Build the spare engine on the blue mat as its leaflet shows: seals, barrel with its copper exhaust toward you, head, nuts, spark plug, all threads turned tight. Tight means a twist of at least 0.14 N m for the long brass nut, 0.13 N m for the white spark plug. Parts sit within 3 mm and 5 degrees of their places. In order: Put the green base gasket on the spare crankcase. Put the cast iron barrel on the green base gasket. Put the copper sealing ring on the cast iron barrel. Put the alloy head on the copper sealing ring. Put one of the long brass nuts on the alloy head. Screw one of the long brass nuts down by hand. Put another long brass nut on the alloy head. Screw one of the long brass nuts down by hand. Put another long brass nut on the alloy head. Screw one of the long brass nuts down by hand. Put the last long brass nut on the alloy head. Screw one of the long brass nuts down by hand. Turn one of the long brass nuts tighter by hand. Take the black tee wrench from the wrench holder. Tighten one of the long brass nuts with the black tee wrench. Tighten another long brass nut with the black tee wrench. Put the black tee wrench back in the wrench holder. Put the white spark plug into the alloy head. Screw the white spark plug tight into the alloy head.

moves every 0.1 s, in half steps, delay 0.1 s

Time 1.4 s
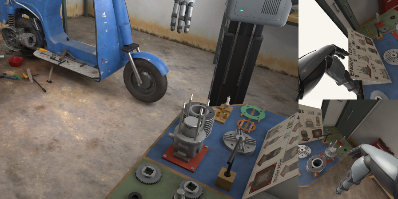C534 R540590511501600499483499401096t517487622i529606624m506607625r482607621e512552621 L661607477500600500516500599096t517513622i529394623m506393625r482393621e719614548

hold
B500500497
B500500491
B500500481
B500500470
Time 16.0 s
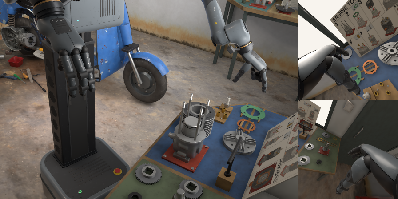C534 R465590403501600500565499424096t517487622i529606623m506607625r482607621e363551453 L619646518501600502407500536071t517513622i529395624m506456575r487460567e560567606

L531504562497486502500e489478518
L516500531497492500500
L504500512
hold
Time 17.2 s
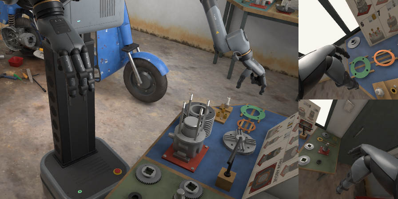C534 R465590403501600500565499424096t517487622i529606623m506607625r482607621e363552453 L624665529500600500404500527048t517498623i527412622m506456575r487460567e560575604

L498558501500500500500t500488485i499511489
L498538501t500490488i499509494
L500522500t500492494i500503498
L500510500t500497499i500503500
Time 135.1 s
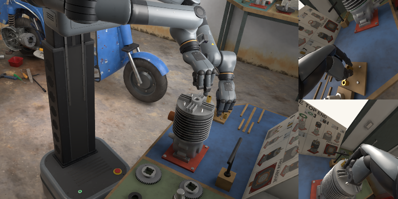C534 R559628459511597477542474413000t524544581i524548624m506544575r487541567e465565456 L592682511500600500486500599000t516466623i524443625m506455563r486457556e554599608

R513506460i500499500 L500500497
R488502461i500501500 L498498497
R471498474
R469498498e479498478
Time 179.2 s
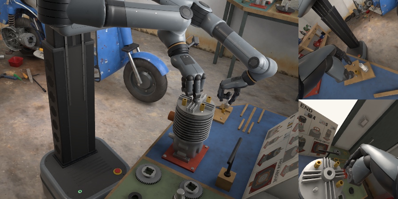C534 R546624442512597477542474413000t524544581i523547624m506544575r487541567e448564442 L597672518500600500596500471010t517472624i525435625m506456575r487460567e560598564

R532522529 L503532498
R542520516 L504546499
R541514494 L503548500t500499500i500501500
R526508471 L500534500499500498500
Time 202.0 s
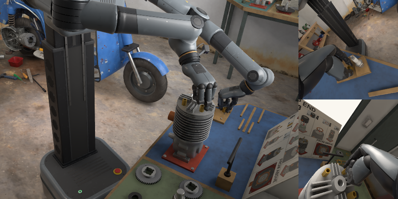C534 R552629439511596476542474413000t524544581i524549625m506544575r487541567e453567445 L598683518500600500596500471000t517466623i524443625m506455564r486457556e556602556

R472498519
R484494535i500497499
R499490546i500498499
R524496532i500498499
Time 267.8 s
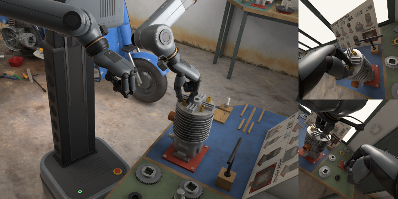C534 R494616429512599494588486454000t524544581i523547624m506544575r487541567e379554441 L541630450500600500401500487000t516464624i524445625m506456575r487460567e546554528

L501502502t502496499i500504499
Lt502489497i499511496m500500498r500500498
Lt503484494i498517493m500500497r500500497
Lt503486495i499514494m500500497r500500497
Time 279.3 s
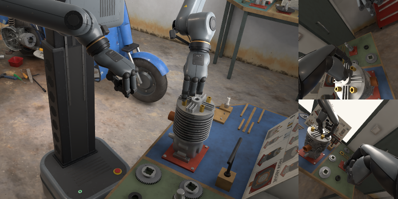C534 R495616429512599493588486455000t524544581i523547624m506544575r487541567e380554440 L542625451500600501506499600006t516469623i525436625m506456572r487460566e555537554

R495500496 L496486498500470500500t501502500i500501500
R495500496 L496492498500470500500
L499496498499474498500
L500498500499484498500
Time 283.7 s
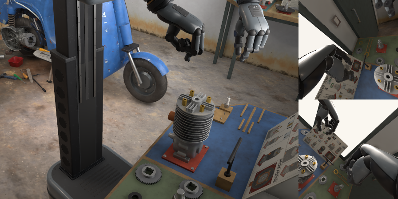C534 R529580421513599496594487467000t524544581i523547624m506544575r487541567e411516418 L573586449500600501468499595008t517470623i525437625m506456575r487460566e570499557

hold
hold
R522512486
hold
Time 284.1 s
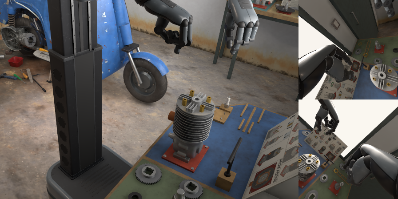C534 R526578423513599495593486467000t524544581i523547624m506544575r487541567e412516418 L570585451501600500469500595008t517470623i525437625m506456575r487460566e570499555

hold
hold
R486492511 L487490510
Rt500500505i500506502m500500502
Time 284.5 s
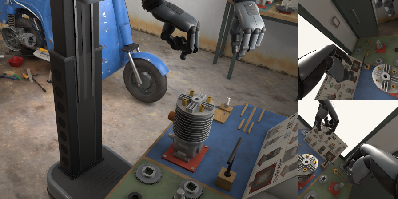C534 R527579422513599495594486468000t524544581i523547624m506544575r487541567e412516418 L571585451500600501468499595008t517470623i525437625m506456575r487460566e570499555

Rt498495523i502519504m500501516r500498510
Rt496474540i503538504m500519538r500507535
Rt494450535i504546499m500552544r498533551
Rt495450517i504541495m500555531r495560541 L498500501
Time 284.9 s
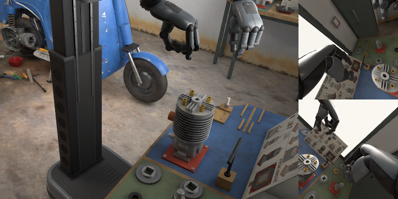C534 R528580422513599495594486468035t519521620i527582629m506563615r487547603e412516418 L572586450500600501468499595008t517470623i525437625m506456575r487460566e570500555

R495496504t498469503m500541511r496553519
Rt499487498m500520500r497531502
Rt500495499r499513498
Rr499508499
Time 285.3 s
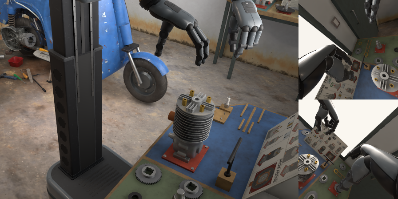C534 R527579423513599495594486468096t517489622i529601625m506606625r483601622e412516418 L571586451500600501468499595008t517470623i525437625m506456575r487460566e570500556

hold
hold
Rr500501500 L500502503501500502500
L500506507501502504500e508514507
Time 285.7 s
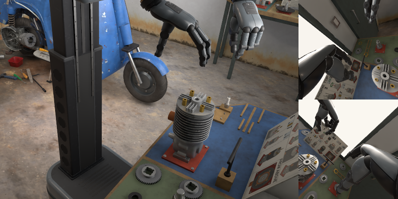C534 R527579422513599495594486468096t517487622i529602625m506607624r482607621e412516418 L572586451500600501468499595008t517470623i525437625m506456575r487460566e570500555

L506512511500504507500e515528516
L512518516503506510500e518538524
L517524522502508513500e520546530
L519528528499508516500e521552542
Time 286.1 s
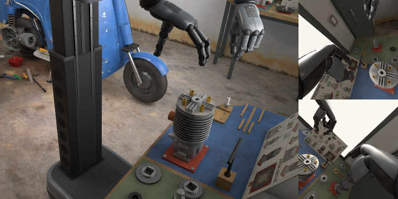C534 R527579422513599495594486468096t517487622i529602625m506607624r482607621e412517418 L574590454492600503473495596008t517470623i525437625m506456575r487460566e574508560

L523528538498510517500e519556546
L528530547498510517500e515560554
L534530555495510516500e510560560
L538530561492512516500e504554565
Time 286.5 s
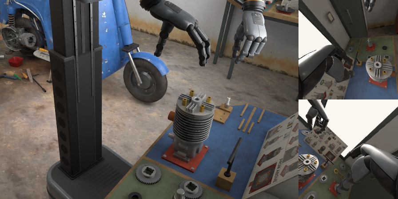C534 R527579422513599495594486468096t517487622i529602625m506607624r482607621e412517418 L579597464480598501481495598008t517470623i525437625m506456575r487460566e577520572

L542526566490512513500e497552570
L543524570490510510500e492544569
L542522573488510507500e488538564
L538516571485510504500e484528562
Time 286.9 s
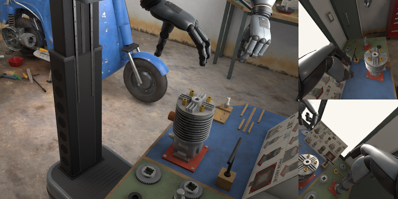C534 R527579422513599495594486468096t517487622i529602625m506607624r482607621e412517418 L589602479473596495489502599008t517470623i525437625m506456575r487460566e576530587

L535512566487508500500e482520556
L530508560489506498500e483516548
L524506549490504497500
L519504536493504498500
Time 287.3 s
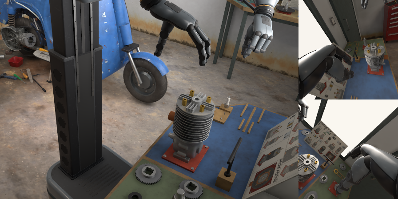C534 R527579422513599495594486468096t517487622i529602625m506607624r482607621e412517418 L596604492474596487493512599008t517470623i525437625m506456575r487460566e572533598

L512502523496504498500
L507500512497502500500
L502500506
hold
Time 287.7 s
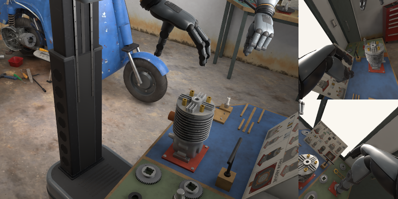C534 R527579422513599495594486468096t517487622i529602625m506607624r482607621e412517418 L597604496475596485495514599008t517470623i525437625m506456575r487460566e571533600

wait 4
L500500497
hold
hold
R507508500t500501500i500504499m500499500r500499500
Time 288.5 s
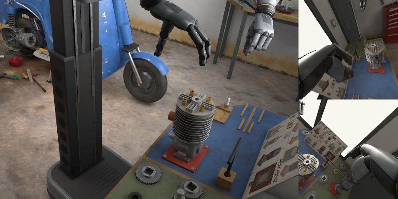C534 R527579422513599495594486468096t517487622i529602625m506607624r482607621e412517418 L597604495474596485495514599008t517470623i525437625m506456575r487460566e571534600

R517520500501502502500t500502501i500501500m500497500r500497500
R533538500502504503500m500499500r500495500
R550554500502504503500t500508501i500497500m500497500r500498500
R566570498502506503500i500496500m500495500r500496500
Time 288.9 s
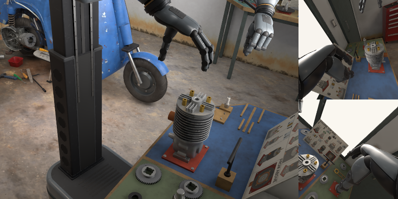C534 R532585422512599496593488466096t517489623i529602625m506605624r482603621e421521415 L597604496475596485495514599008t517470623i525437625m506456575r487460566e571533600

R573580498501508504500t500508501i499494500m500492500r501493500
R575582496501508504500t500506500i499494499m500489500r501490500
R575582496501508504500t500505500i499494498m500493500r500495500
R574584499501508504500t500504500i499493499m500495500r500496500 L498498501
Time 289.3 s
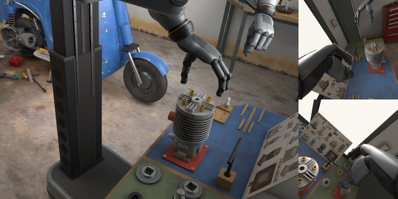C534 R548602421507600497592492461078t517500624i528593625m506595624r483595621e442532413 L598604495475596485495514599008t517470623i525437625m506456575r487460566e571533600

R574584499502508503500t500506500i500497500m500493500r501493500
R573584498502508503500t500506500i500495500m500489500r501489500
R575584496501508504500t500507500i499493500m500493500r501489500
R570576497501508504500t499510500i499491500m500495500r500495500
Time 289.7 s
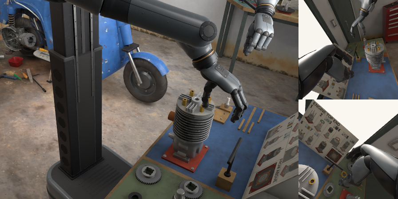C534 R565621421503600499589497455063t517506624i527586625m506585624r484585621e461544419 L597604496475596485495514599008t517470623i525437625m506456575r487460566e571533600

R562570499501506502500t499506500i500495500m500495500r500495500
R550558497501506502500i500495500m500495500r500495500
R538544497t500503500i500495500m500495500
R525528496500502500500t500504500m500495500r500496500
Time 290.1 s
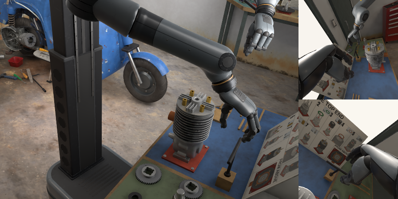C534 R578634421500600501587500451049t516513624i526578625m506580625r485578621e475553428 L598604496475596485495514599008t517470623i525437625m506456575r487460566e571533600

R516516498500502500500
R506506498t500501500i500498500m500499500
Rt501505500i500497500m500499500
R500500500t501500500i500499500
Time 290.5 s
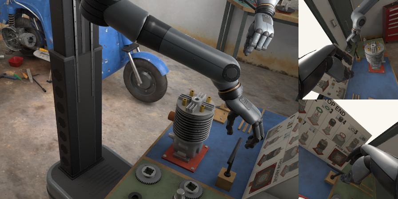C534 R581638420500600501587501451042t517517624i526574625m506576624r485576621e477555431 L597604496475596485495514599008t517470623i525437625m506456575r487460566e571533600

Rt500501500i500501500
R500500500i500500499r500498500
R499510498t500502500i500500499m500499500
R499522498t500503500i500497500m500497500r500497500
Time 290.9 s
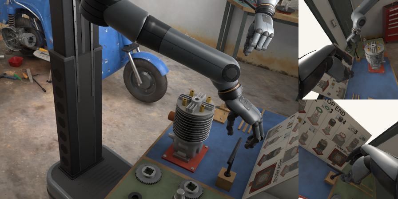C534 R581638420500600501587500451039t517518624i526573624m506575624r485574621e477556431 L597604496475596485495514599008t517470623i525437625m506456575r487460566e571533600

R499536498499500498500i500500501m500499500r500497500
R499544498t500511498i500495499m500497499r500496500
R499544498t500504500i500497500m500496500
R500534497t500504499i500497499m500498500r500497500
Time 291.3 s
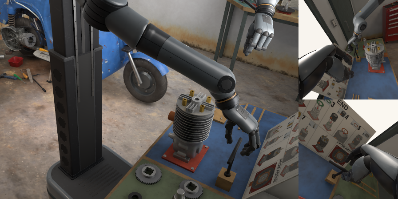C534 R581647420500600500587500451028t517526623i526570624m506571624r485570621e479561435 L597604496475596485495514599008t517470623i525437625m506456575r487460566e571533600

R499526498t501511498i499492499m500496500
R500518500t500498500i500501500m500501500
Rt500506499i500497500m500497500
Rt499494501i500502501m500499500
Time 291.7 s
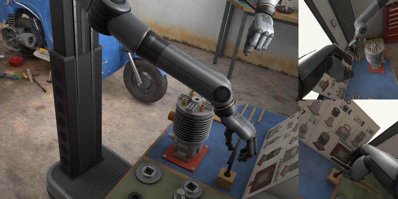C534 R581651420500600500587500451023t517529622i525567624m506569624r486568621e480563438 L597604496475596485495514599008t517470623i525437625m506456575r487460566e571533600

Rt500503500i500498500
Rt500497501i500500501m500499500r500497500
Rt500502501i500497500m500496500r501494500
Ri500496500
Rt500503500i500495500m500496500r501494500
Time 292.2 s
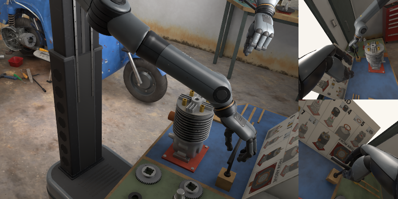C534 R581651420501600500587500451020t517529623i525565625m506566624r486564621e480563438 L597604496475596485495514599008t517470623i525437625m506456575r487460566e571533600

Rt500504500i500496500m500496500r501494500
Rt500504500i500496500m500496500r501494500
Ri500495500m500496500r501494500
Rt500504500i500495500m500496500r501494499
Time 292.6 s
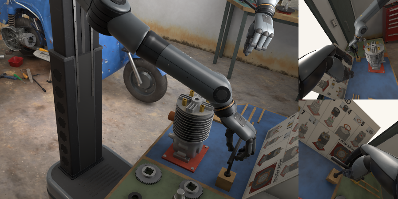C534 R581651420501600500587500451011t517533624i525560625m506561624r487557622e480563438 L597604496475596485495514599008t517470623i525437625m506456575r487460566e571533600

Rt500499500i500495500m500496500
Ri500499500m500496500r500499499
Rm500496501
Rm500496501
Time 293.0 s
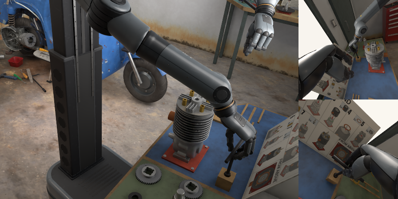C534 R581651420501600500587500451008t517532624i524556625m506556624r487554621e480563438 L597604496475596485495514599008t517470623i525437625m506456575r487460566e571533600

Rt500506499i500496499m500499500
Rt501518494i499490496m500497497r500499500
Rt503528489i499484493m500494495r500497499
Rt504530487i499483492m500492495r500496498
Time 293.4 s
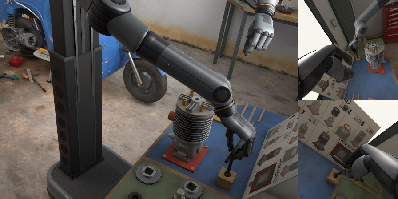C534 R581651420500600500587500451003t517535623i524555624m506555624r487554621e480563438 L597604496475596485495514599008t517470623i525437625m506456575r487460566e571533600

R500498500m500491496r500495498
hold
Rt504527488i499483493
hold
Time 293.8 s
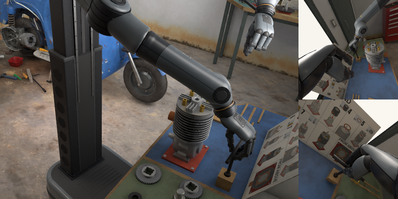C534 R581651419500600500587500451002t517536623i524555624m506554624r487554621e480563438 L597604496475596485495514599008t517470623i525437625m506456575r487460566e571533600

hold
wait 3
R499496498
hold
hold
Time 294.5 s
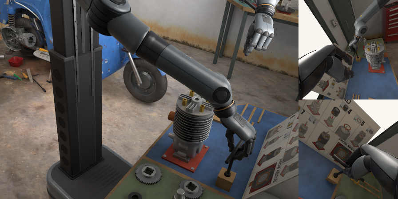C534 R581651419500600500587500451002t517536623i524554625m506554624r487554621e480563438 L597604496475596485495514599008t517470623i525437625m506456575r487460566e571533600

hold
R500486500
R500472500
R500460500
R501452502
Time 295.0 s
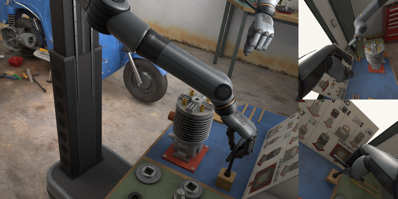C534 R581648419500600500587500451002t517536623i524554625m506554624r487554621e479560435 L598604496474596485495514599008t517470623i525437625m506456575r487460566e571533600

R500446500
R500444500
R498432504
R495418506
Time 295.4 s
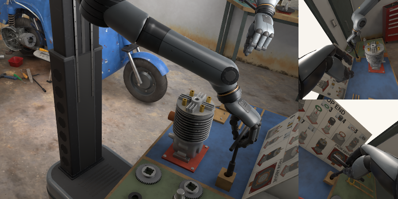C534 R581636420501600500587500450001t517536623i524554624m506554624r487554621e476553429 L597604495474596485495514599008t517470623i525437625m506456575r487460566e571533600

R493408508t503527488m500493496r500495498
R492402509
R492400509
R493402508
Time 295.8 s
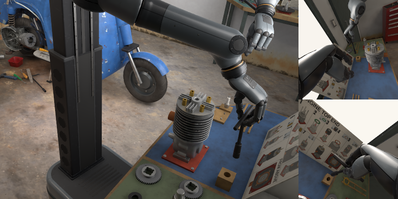C534 R579616421501600500587499450001t517536623i524554624m506554624r487553621e471541423 L597604495474596485495514599008t517470623i525437625m506456575r487460566e571533600

R493402510
R490402513
R479412518498502501500
R466428528501504502500
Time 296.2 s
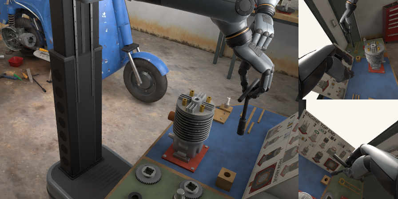C534 R577596424501600500587499450001t517536623i524554624m506554624r487553621e467531420 L598604495474596485495514599008t517470623i525437625m506456575r487460566e571533600

R455448536501508502500
R445466544501510502500
R440484547501510502500
R439494548501512502500
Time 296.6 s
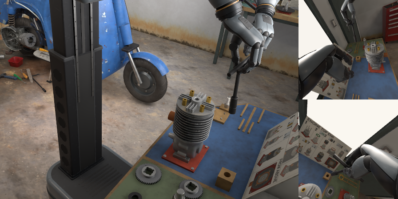C534 R566586432500600500583500445001t517536623i524554624m506554624r487553621e460524417 L597604496474596485495514599008t517470623i525437625m506456575r487460566e571533600

R437500550502512503500
R437502550502512503500t502527488r500494497
R439502548503510500500
R440500547501510502500
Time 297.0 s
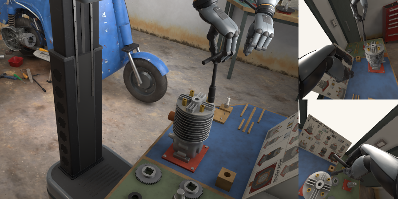C534 R552586443500600501578501438001t517536623i524554624m506554624r487553620e454521416 L597604496474596485495514599008t517470623i525437625m506456575r487460566e571533600

R449502538502510503500
R462504529501508502500
R478508517501504502500
R492510509
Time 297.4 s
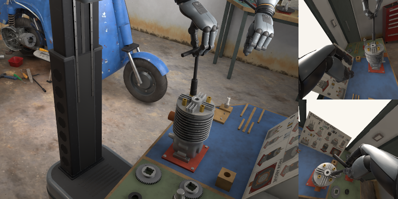C534 R542587450500600502574501433001t517536623i524554624m506554624r487553620e451521415 L597604496474596485495514599008t517470623i525437625m506456575r487460566e571533600

R500508503
hold
hold
hold
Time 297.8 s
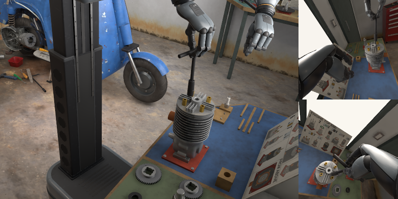C534 R542589451499600502574502433001t517536623i524554624m506554624r487553620e452521415 L598604495474596485495514599008t517470623i525437625m506456575r487460566e571533600

hold
hold
R498500501
hold
hold
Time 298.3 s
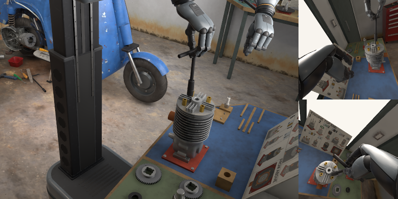C534 R542589451499600502574502433001t517536623i524554624m506554624r487553620e452521415 L597604496475596485495514599008t517470623i525437625m506456575r487460566e571533600

hold
R498504497501500504500
R497510492503500508500
R497514492503498508500
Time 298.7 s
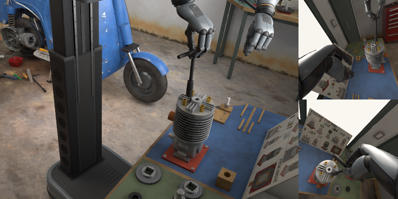C534 R541590450496600504574505433001t517536623i524554624m506554624r487553620e452522415 L597604496475596485495514599008t517470623i525437625m506456575r487460566e571533600

R498512494503498508500
Rm500494497
hold
R498498501
